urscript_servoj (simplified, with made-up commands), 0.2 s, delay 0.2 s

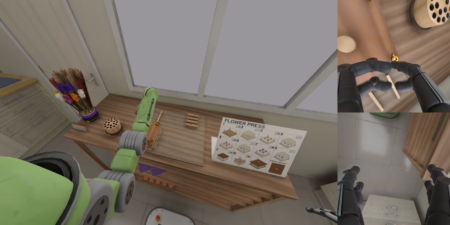R joints 67 -26 95 47 115 154 36, 237 -553 153, 0 0 -100, 98 22 0, 126, tips 18 -74 147, 18 74 147, -18 74 147, -18 -74 147. L joints 7 24 52 27 18 -124 -81, 618 372 129, -2 42 -91, 38 84 38, 0, tips 0 0 147, 18 -11 108, -18 -11 108, -18 11 109. Torso joints 761. Base. Camera 114 20 752, 69 18 -70, 25 -97 0
right: servoj([1.1614, -0.4604, 1.6529, 0.8173, 2.0059, 2.6869, 0.6212])
right: rq_move(0)
right: set_thumb([0.018, -0.074, 0.147])
right: set_index([0.018, 0.074, 0.147])
right: set_middle([-0.018, 0.074, 0.147])
right: set_ring([-0.018, -0.074, 0.147])
left: servoj([0.1270, 0.4140, 0.9019, 0.4784, 0.3118, -2.1600, -1.4206])
left: rq_move(255)
left: set_thumb([0.000, 0.000, 0.147])
left: set_index([0.018, -0.011, 0.108])
left: set_middle([-0.018, -0.011, 0.108])
left: set_ring([-0.018, 0.011, 0.109])
set_torso([0.761])
set_base([0.000, 0.000, 0.0000])

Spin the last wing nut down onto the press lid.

left: servoj([0.1223, 0.4869, 0.8364, 0.4496, 0.2887, -2.1135, -1.4337])
left: set_middle([-0.018, -0.011, 0.109])
